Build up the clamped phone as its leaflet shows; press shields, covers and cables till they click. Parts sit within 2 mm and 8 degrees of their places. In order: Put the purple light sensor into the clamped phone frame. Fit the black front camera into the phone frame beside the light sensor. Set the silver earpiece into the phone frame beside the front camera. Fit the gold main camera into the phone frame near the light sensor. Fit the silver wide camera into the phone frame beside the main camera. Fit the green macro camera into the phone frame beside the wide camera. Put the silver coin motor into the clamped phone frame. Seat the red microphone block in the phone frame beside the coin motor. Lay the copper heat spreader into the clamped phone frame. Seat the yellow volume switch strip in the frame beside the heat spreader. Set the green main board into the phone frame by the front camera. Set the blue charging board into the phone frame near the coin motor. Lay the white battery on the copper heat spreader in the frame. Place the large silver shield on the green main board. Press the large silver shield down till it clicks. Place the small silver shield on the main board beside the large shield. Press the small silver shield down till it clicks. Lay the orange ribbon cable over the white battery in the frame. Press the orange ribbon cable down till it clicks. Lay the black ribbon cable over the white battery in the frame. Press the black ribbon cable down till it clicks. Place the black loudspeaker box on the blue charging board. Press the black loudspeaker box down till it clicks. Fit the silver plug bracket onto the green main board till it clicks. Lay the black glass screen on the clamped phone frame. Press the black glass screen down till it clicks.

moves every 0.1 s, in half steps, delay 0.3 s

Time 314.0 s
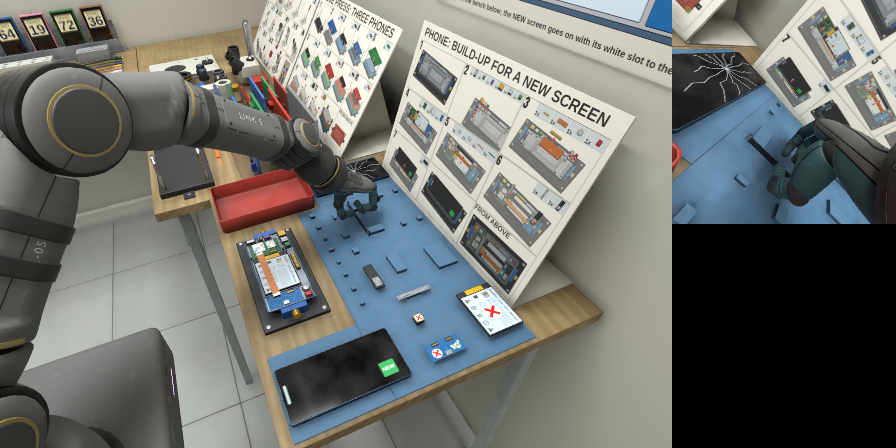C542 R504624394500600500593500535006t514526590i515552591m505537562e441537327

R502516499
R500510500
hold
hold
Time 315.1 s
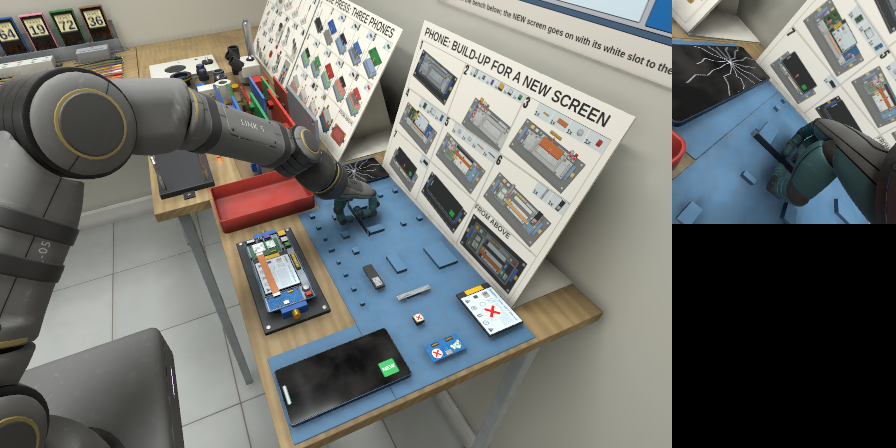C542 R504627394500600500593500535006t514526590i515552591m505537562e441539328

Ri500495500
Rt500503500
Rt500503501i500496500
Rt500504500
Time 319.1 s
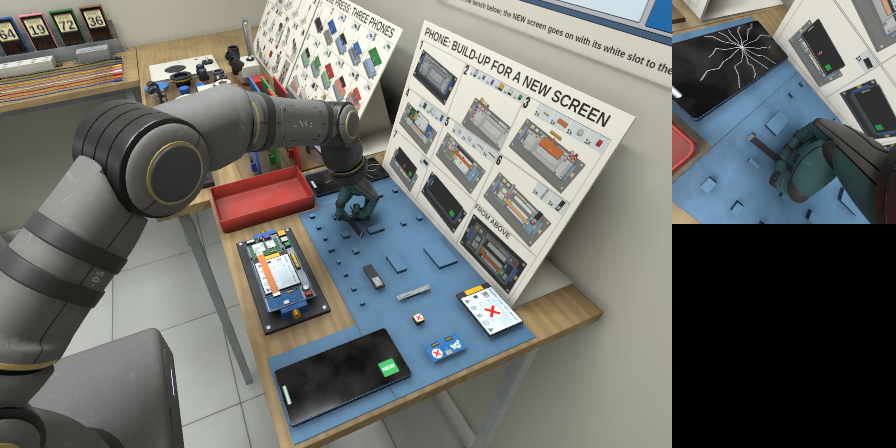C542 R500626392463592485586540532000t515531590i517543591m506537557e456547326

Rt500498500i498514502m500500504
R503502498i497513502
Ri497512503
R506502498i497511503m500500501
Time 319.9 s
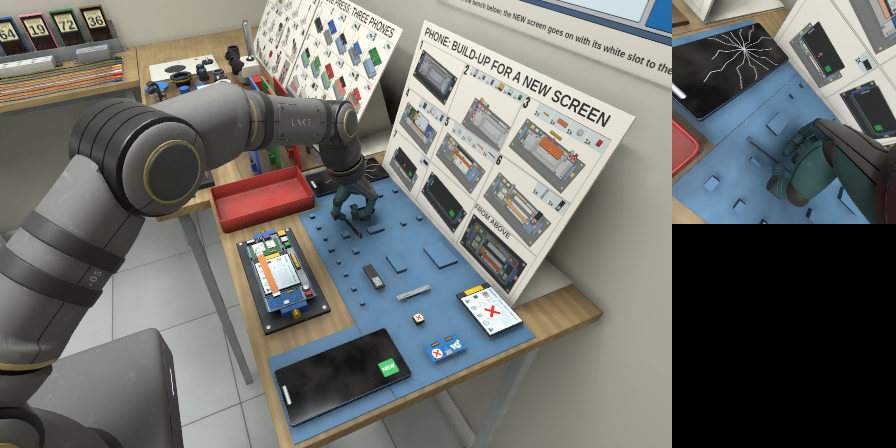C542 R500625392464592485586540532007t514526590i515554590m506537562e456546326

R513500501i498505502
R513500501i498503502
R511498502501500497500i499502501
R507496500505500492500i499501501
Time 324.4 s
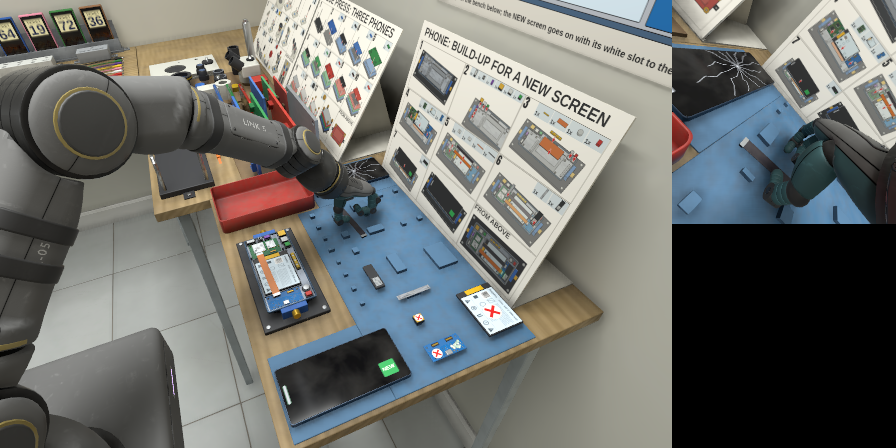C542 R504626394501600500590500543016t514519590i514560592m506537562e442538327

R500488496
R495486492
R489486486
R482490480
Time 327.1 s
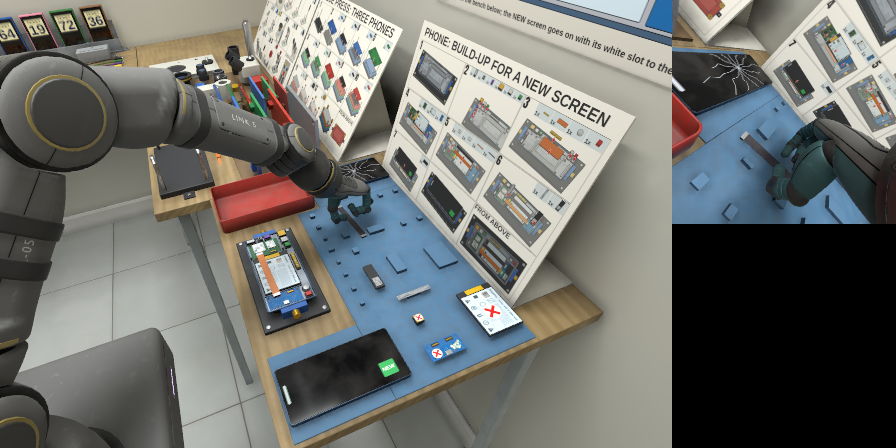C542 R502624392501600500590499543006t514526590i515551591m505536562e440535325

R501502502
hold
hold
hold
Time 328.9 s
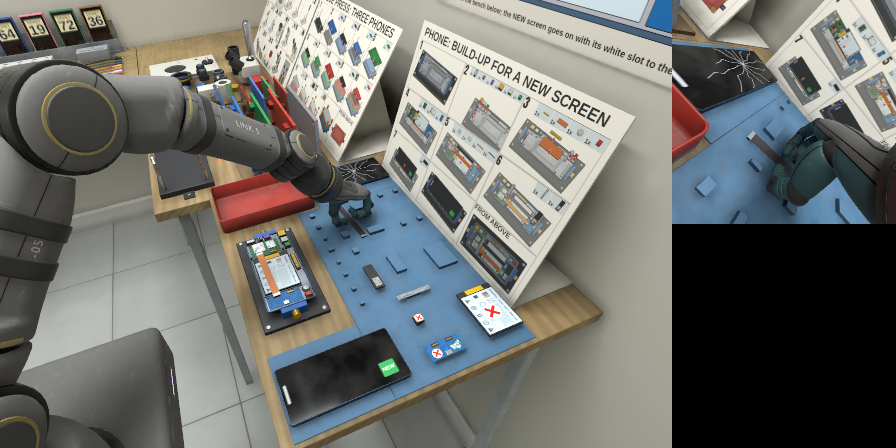C542 R502627393501600500590499543006t514526591i515553592m505537562e440537327

Rm500500497
hold
Rm500500497
Rm500500497
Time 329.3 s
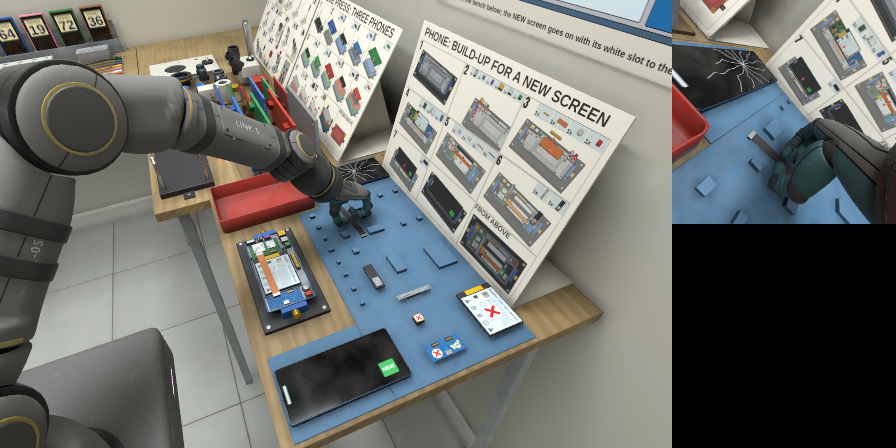C542 R502627393501600500590499543001t514529590i515549591m505537562e440537326

Ri500498500
Rm500500498
R502494499t500502500
R501486497m500500499
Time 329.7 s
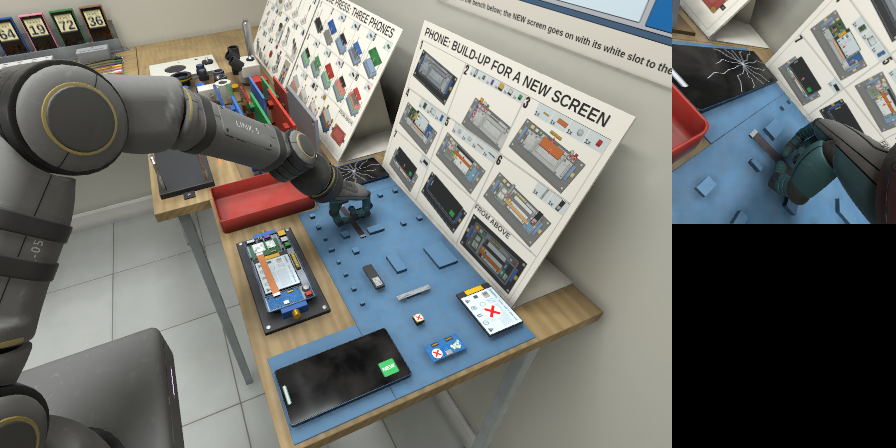C542 R502627393501600500590499543001t514530589i515549591m505537558e440537326

R501470497
R497452495t500503499i500497499
R486446483500502500500
R469460460
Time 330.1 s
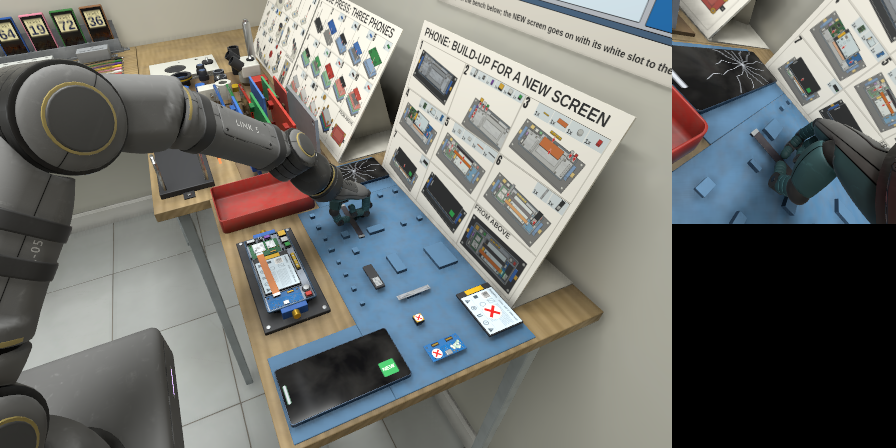C542 R502626393501600500590499543000t514530590i515549591m506537556e440536326

R448478434498506501500
R431492411498508501500i501497498
R416496397498508501500e439444435
R411500388500508500500e441446424
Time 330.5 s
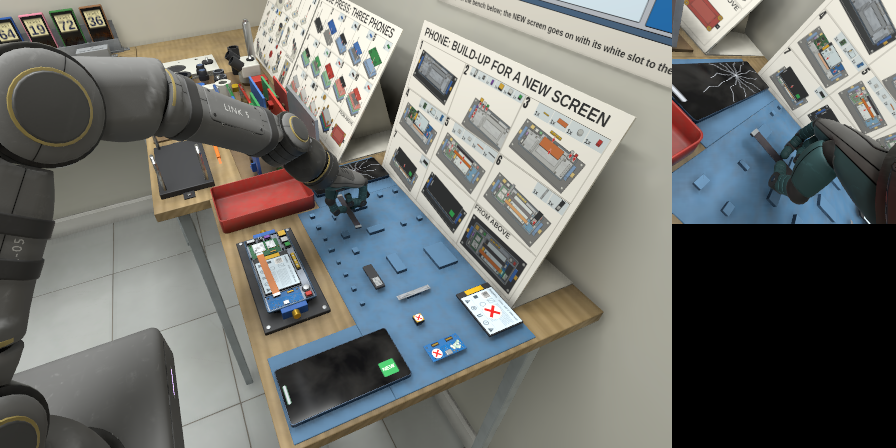C542 R499618389501600500591499542000t514530590i515549592m506537556e436529320

R412500390501508502500
R420502399499508503500
R437500422498508501500
R459500448
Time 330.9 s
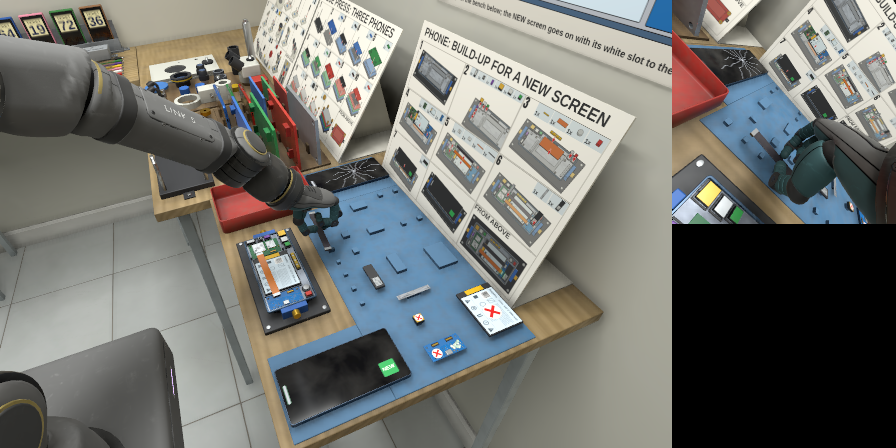C542 R482617370501600500593499537000t514530590i516548591m506537556e425519308

R480500473
R492500488
hold
hold
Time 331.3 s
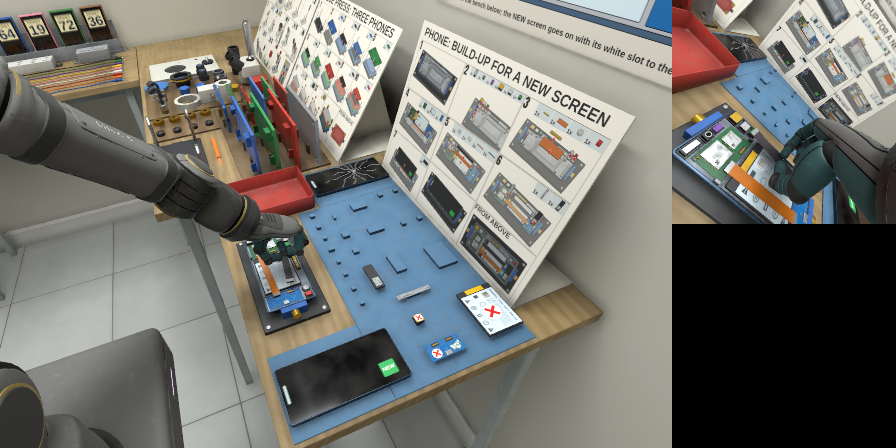C542 R473617359501600500594499534000t514530590i516548591m506537556e423515298

R502500499
hold
hold
hold
R502504499498494501500
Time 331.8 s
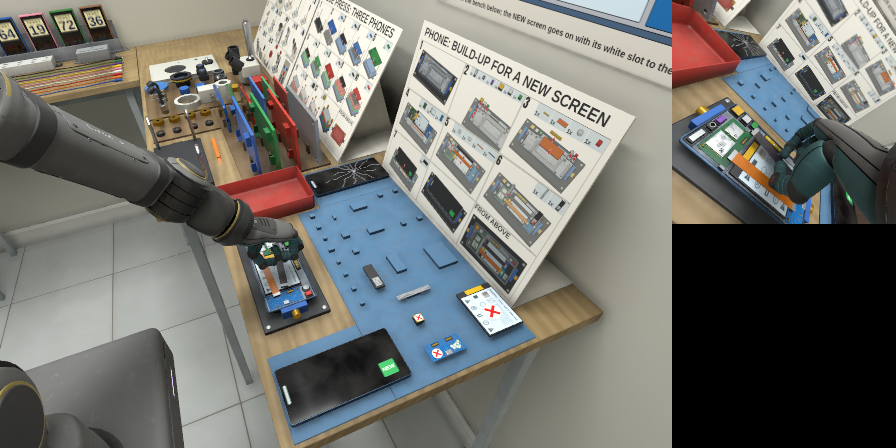C542 R473618358500600500594500534000t514530590i516548591m506537556e423515298

R502510499497486499500
R502514499496480498500
R502516499498480497500
R502514499499486498500
R502510499
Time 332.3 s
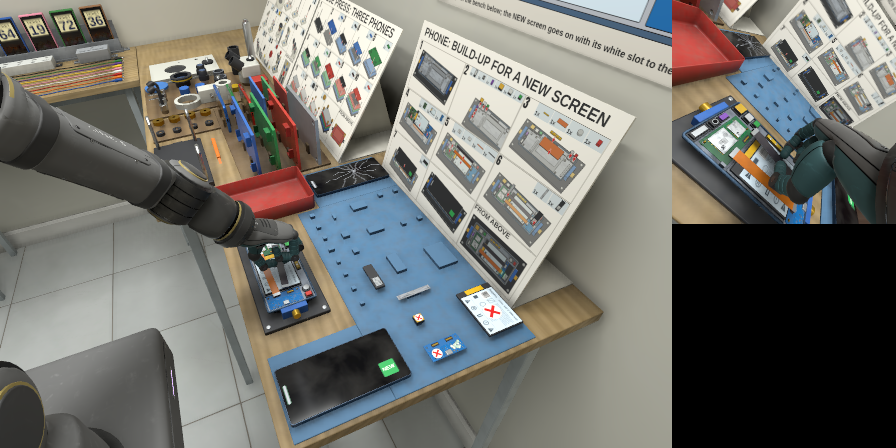C542 R473619358501600498591500541000t514530590i516548591m506537556e423515299

hold
hold
hold
hold
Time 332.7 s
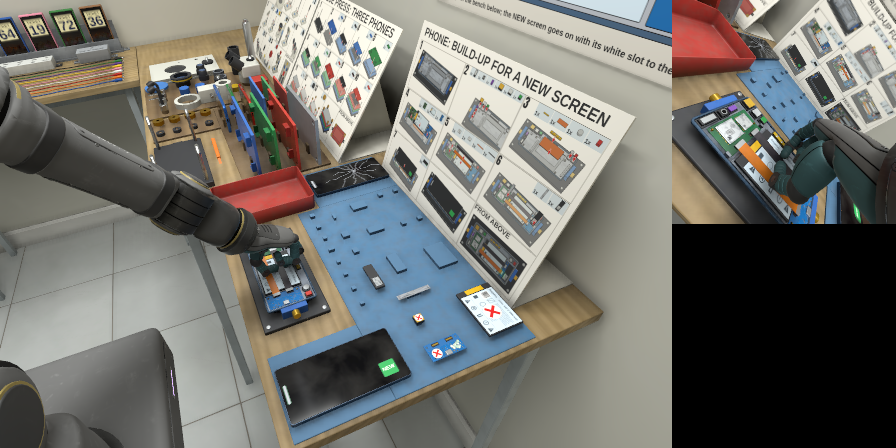C542 R473621358502600498589499545000t515530590i516548591m506537556e422516300

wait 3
Rt501502500i500499500
Rt501500500i500499500
Rt500499500i500501500
Rt500498500i500502500
Rt500497500i500503500
hold
Rm500500501
hold
R502498499
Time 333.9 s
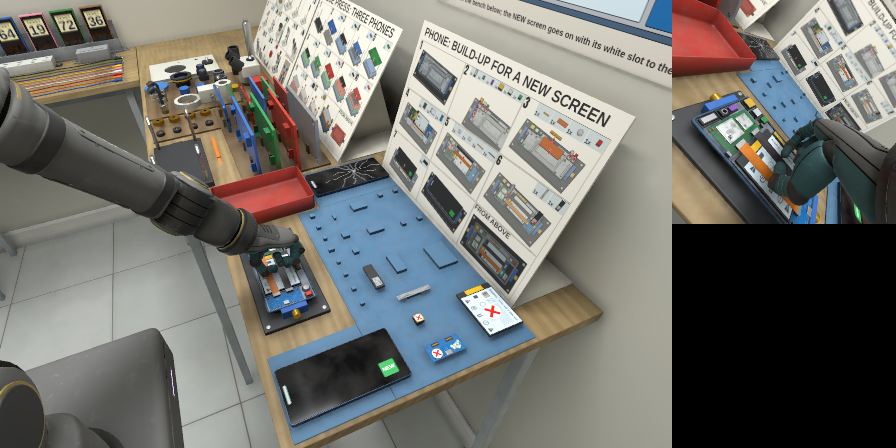C542 R473621358502600498589499545004t515527590i516551591m506537556e422516300

R502496499
R503488498501500502500m500500501
R506480494i499501500m500500503
R506476491502500503500m500500504
R506480491502500503500m500500504
R506486494
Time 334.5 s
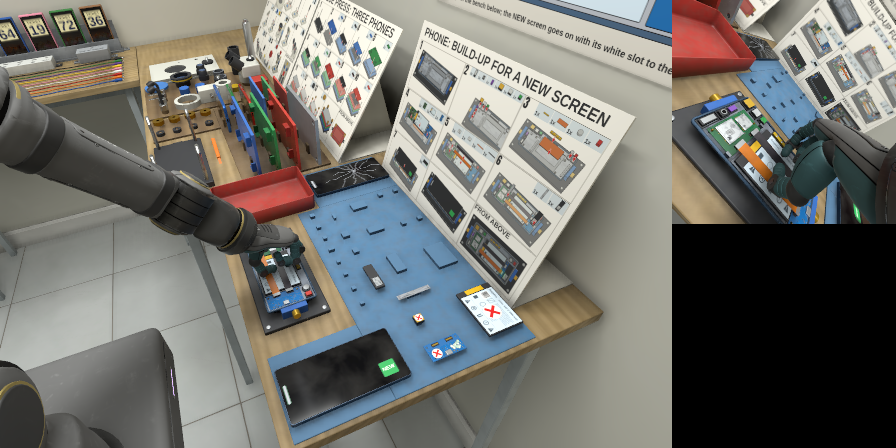C542 R473619358501600498589500545005t515527590i516551591m506537558e423515298

hold
hold
hold
hold
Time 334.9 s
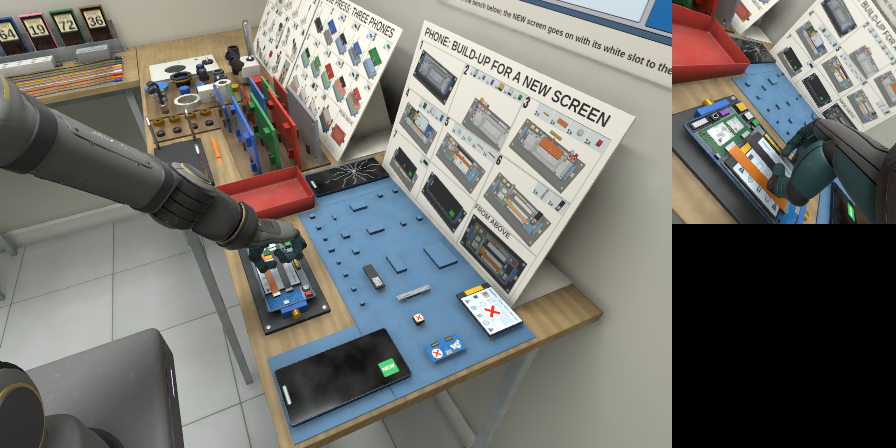C542 R473617357500600499589500545005t515527590i515552591m506536562e424514295

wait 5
R502500499
hold
hold
R502500499t500505500i500495500
hold
R502502499
Rt500503500i501495500
Ri501495500
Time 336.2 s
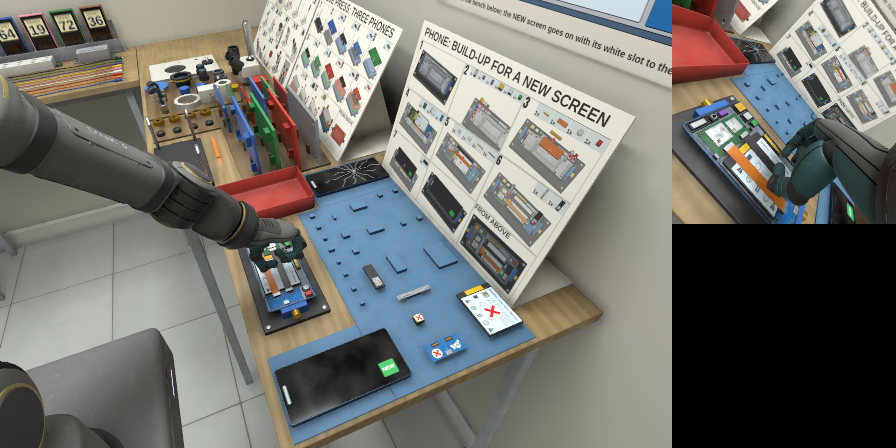C542 R474617357500600499589500545001t515530590i515549592m506536562e424514295

Rt500502500
Rt500503500i500497500
Rt500504500
Rt500504500
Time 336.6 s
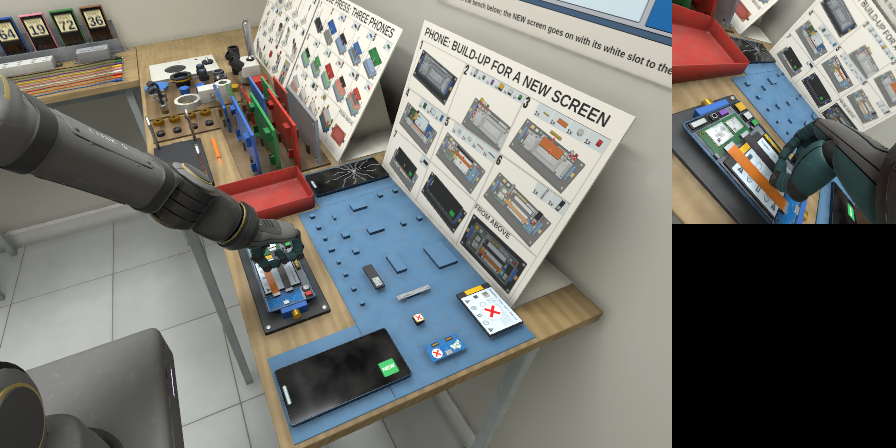C542 R474617357500600499589500545000t515532590i516544592m506536562e424514295

R501504502t500502499i500497498
R499508503i501496498m500500498
R498512504m500500497
R498512504
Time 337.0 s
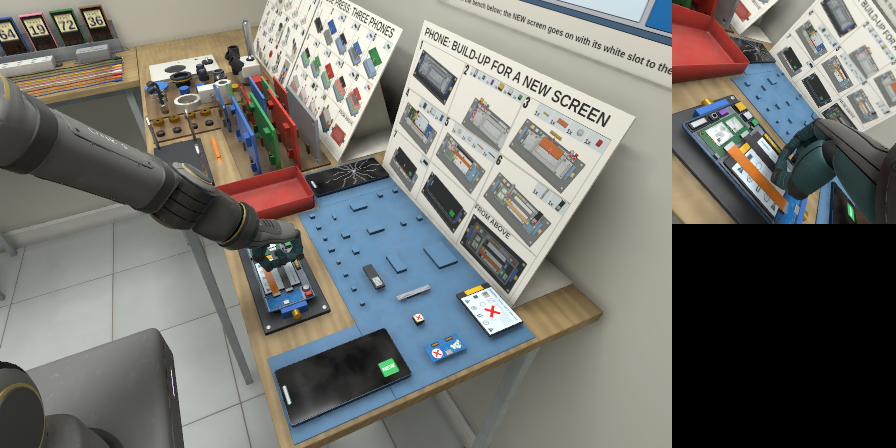C542 R474617357500600499589500545000t514534591i516544592m506536562e424514295

R499512503m500500498
R499508503m500500498
R500506500
R502504499
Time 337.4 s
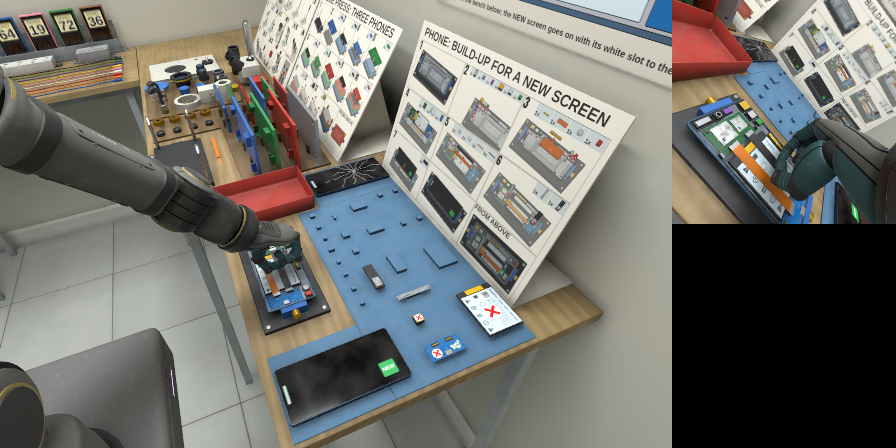C542 R473619358500600499589501545000t514534591i516543592m506537559e423515298

R502508499
R502512499
R502518499i500498499
R501524497t501508496i501493496
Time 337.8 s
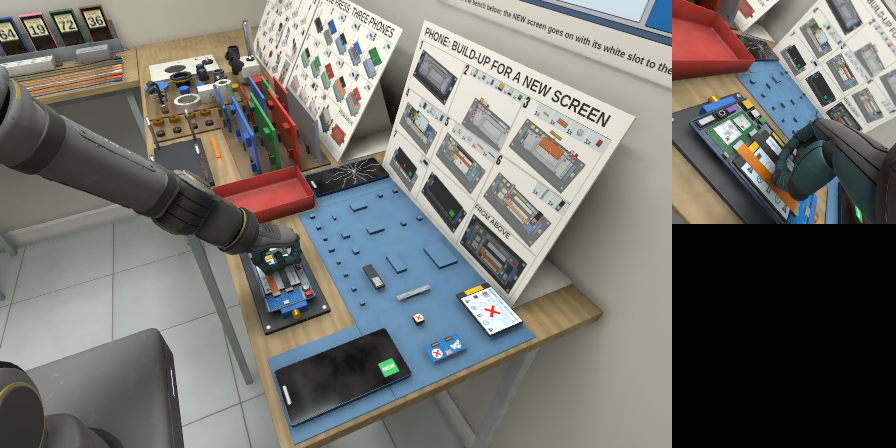C542 R473621358500600499589500545000t514534590i516542591m506537557e423516299

R501526497t502513493i502489493m500500499
R501526497t503515492i503487492m500500498
R499526498498500501500m500500497
hold
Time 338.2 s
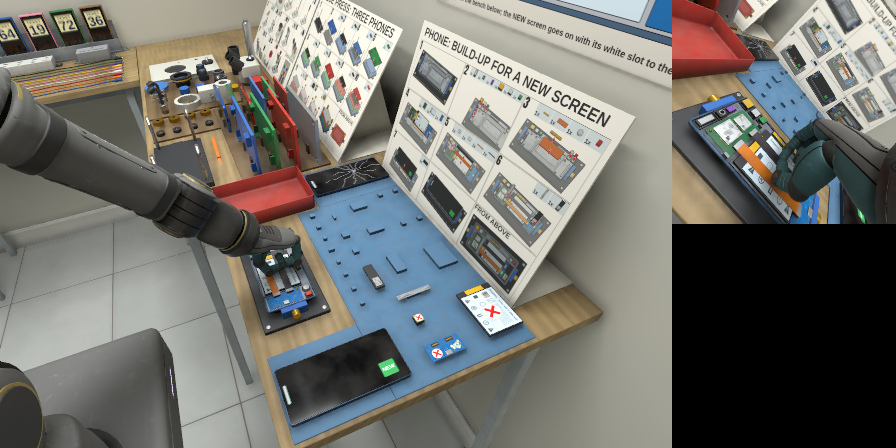C542 R473621358500600500589500545000t514534588i517542589m506537557e422516301

Rm500500498
Rm500501498
hold
hold
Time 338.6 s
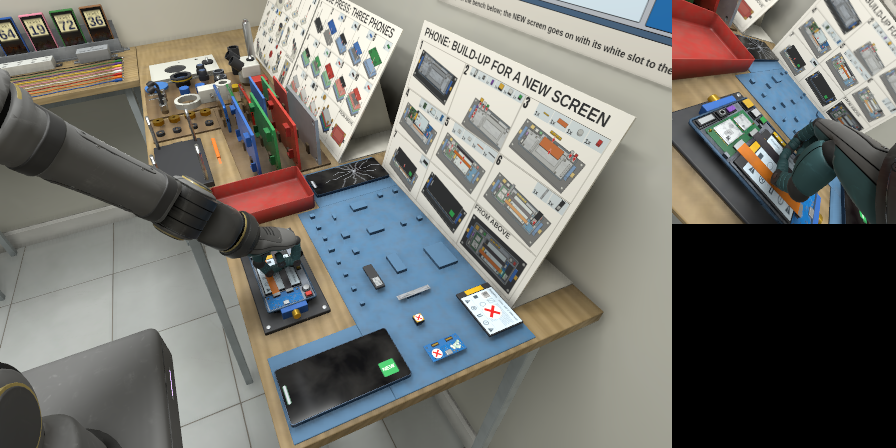C542 R473621358500600501589499545000t514534588i516542589m506537553e422516301

R499510498t502513494i502489494
R499496498t502505499i501497499m500499504
R501492497t501496502i499506502m500499508
R501488497t500493502i498509502m500500507
R502484496i499509502m500500505
R506478494i499505501m499500503
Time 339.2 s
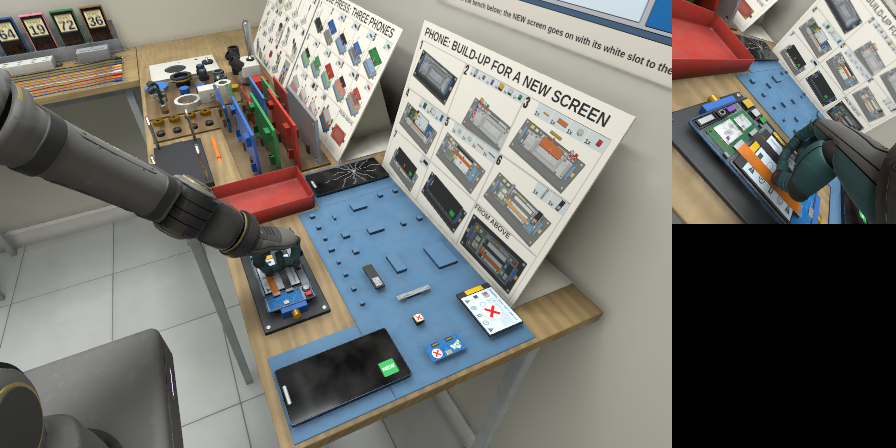C542 R473621358500600500589500545000t515534589i517543590m506537556e423516299

R506480494t500498500
R506484494m500500501
hold
hold
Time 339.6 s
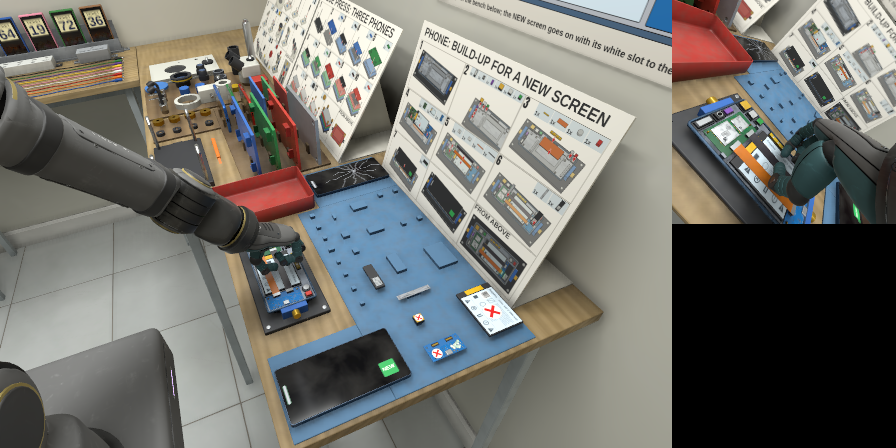C542 R473618358500600500589500545004t514528591i515552592m505536562e424515296

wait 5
R509500499500502500500t500497500i499503500
R522500498
R553500497500506500500t500497500
R585500495500510500500
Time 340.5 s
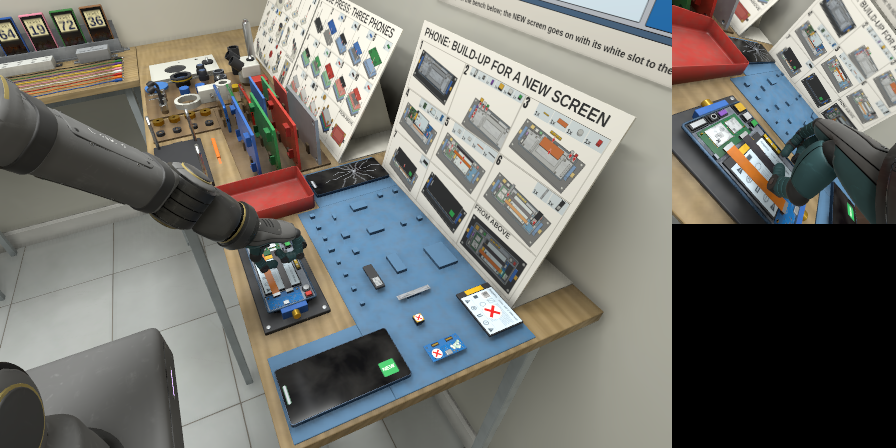C542 R474617357500600499589500545004t514527590i515552592m506536562e424514295

R615500494500514500500
R632502491500514500500
R632508491502514499500
R619516492502514499500
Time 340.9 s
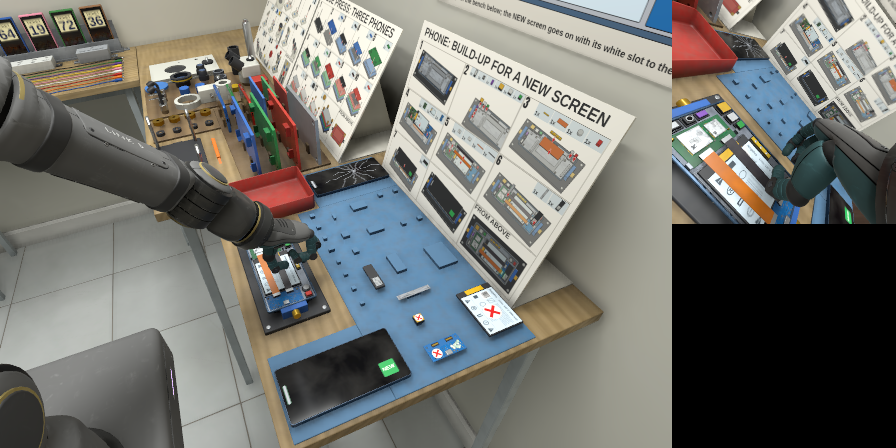C542 R486617356500600499591501540009t514524590i514555592m506537562e427516300

R585520495
R552518495500506500500
R524512496
hold
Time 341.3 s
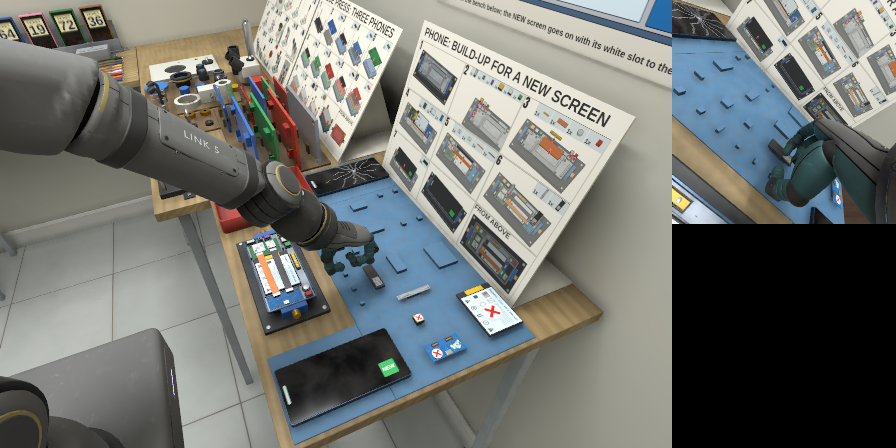C542 R505619355500600499594500533009t514524590i514555592m506537562e437521307

hold
hold
hold
hold
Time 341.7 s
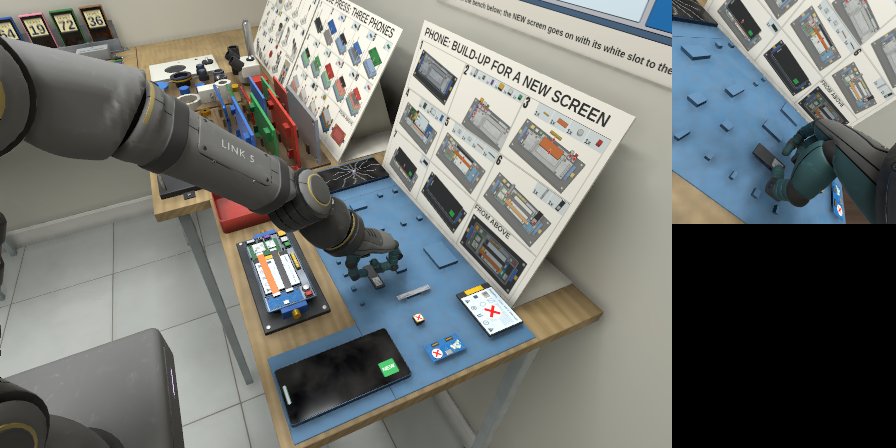C542 R510621355500600499595500532009t514524590i514555592m506537562e439522309

hold
R501502502
R502506506
R504514509500498500500
R503520512
R503520508
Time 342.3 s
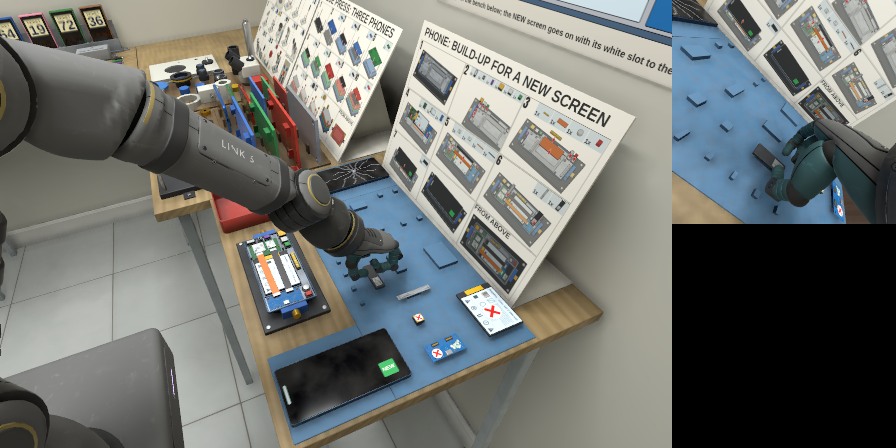C542 R510621355500600499595500532009t514524590i514555592m506537562e439522310

R502512503
R502506499
R502502499502500499500
hold
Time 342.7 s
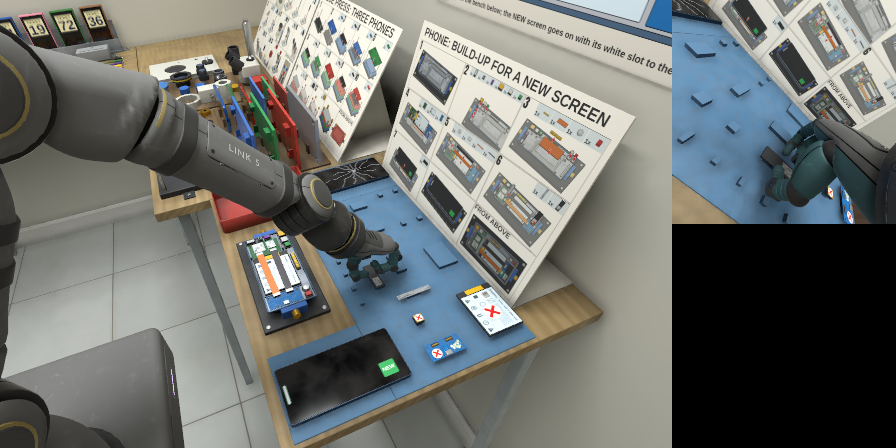C542 R510625357500600499595500533009t514524590i514555592m506537562e439524312

hold
hold
Rt500503500i500497500
Rt500505500i501495500
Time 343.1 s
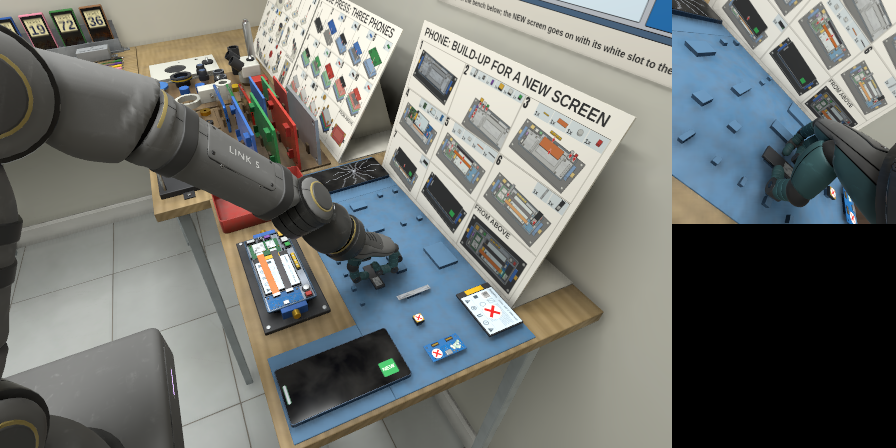C542 R510625357500600500595500533009t514524590i514555592m506537562e439525313

Ri501495500
Ri501495500
Rt500499500i500498499
Rt500501499i500497498m500500498
Rt500501498m500500497
Rt501503498i501496498
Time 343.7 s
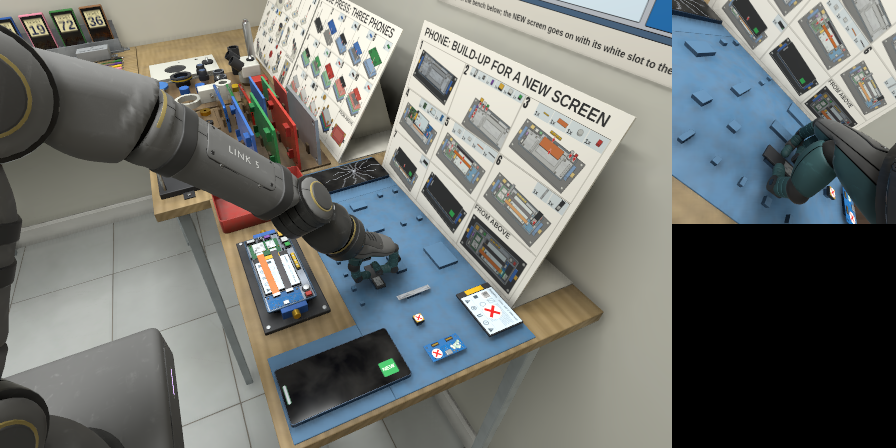C542 R510625357500600500595500533004t514527591i515551593m506537562e439524313

R501498497m500500497
R501488497m500500497
R501478497
R499464498500504500500m500500498
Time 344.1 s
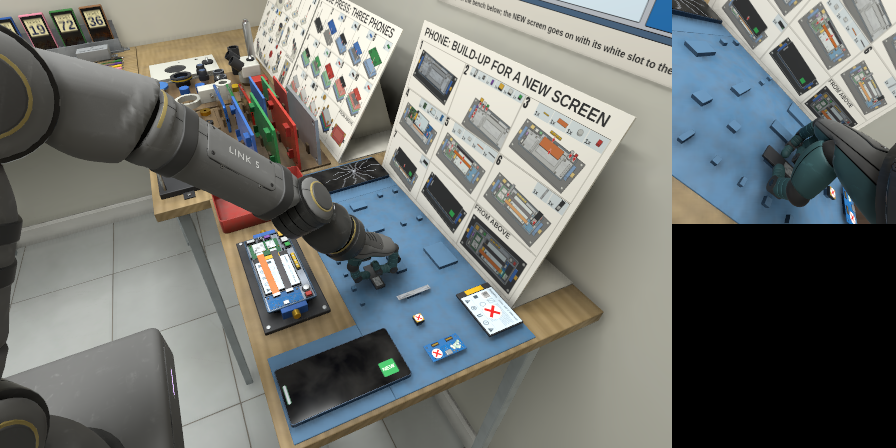C542 R510625357500600500595500533005t515526590i515550592m506537559e439525313

R492458495500512500500
R480464491500528500500
R467480486500544500500
R456494481500560500500
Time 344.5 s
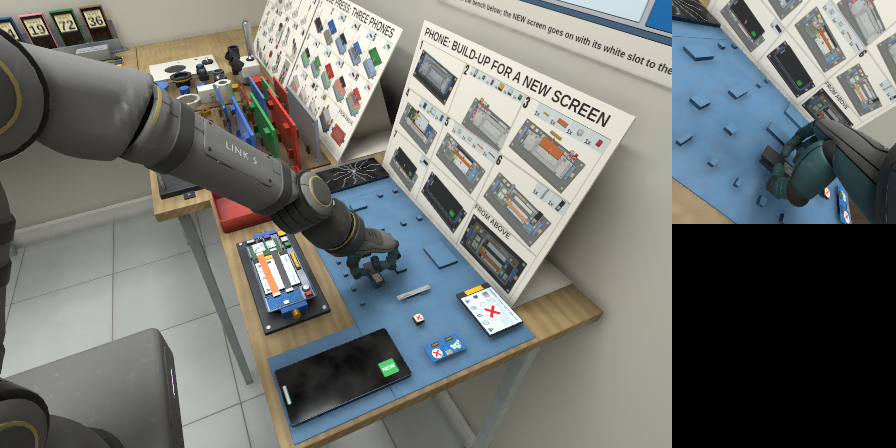C542 R510621357500600500595500531005t515526590i515550592m506537557e438522310

R450498478500570500500
R446498475500574500500
R444500477498576501500
R444500477498576501500
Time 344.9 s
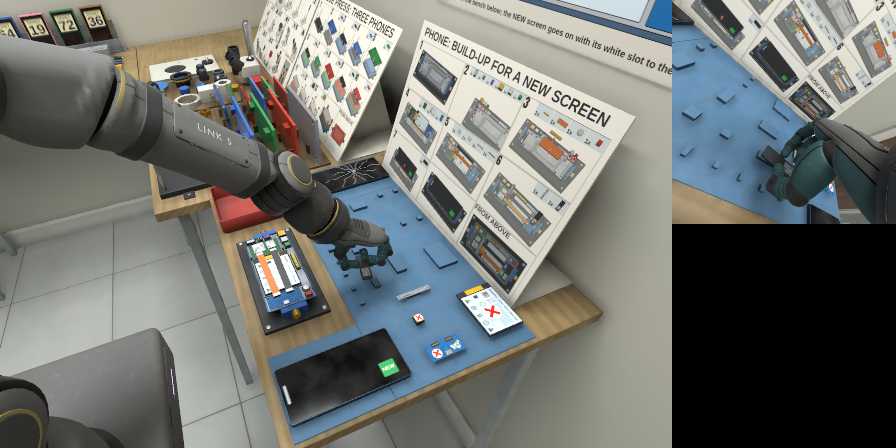C542 R504617354500600500600500505005t515526590i515550592m506537556e430521311

R443500478498576501500
R443500475500576500500
R444500477500576500500
R444500477501576502500
